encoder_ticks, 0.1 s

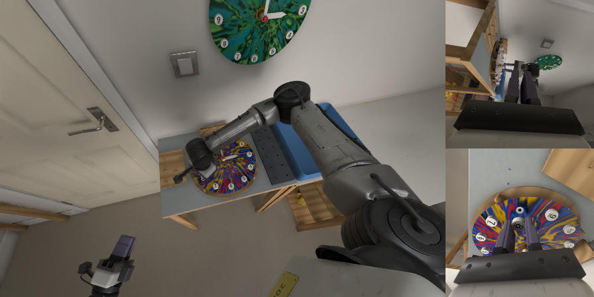R joints 76 41 -102 112 72 -75 -20, 443 -163 68, 0 0 -100, 100 8 0, 22. L joints 70 59 -124 117 81 43 -115, 419 164 118, 57 -82 2, -1 1 100, 8. Torso joints 468. Base. Head -43 59. Camera 209 -46 693, 37 -35 -86, -69 -73 0
2911,2513,885,3322,2864,1200,1824,22,2842,2715,635,3384,2972,2532,744,8,468,0,0,2048,1554,2725

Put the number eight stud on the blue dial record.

2902,2496,882,3296,2858,1210,1790,0,2843,2715,635,3384,2972,2532,745,9,468,0,0,2048,1553,2724
